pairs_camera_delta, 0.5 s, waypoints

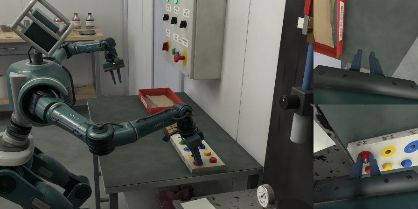R 154 206 1318, 32 86 40, -26 -32 91, 18. L -213 -126 1912, 19 90 39, -95 27 -16, 20. Base. Camera 679, 1 -94 -34

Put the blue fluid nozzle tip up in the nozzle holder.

R: position x=-1 y=+0 z=+0 rotation rx=-0.1 ry=-0.2 rz=+0.5 grip=+18 | L: position x=+0 y=+0 z=+0 | base forward=+0 left=+0 turn_left=+0.0
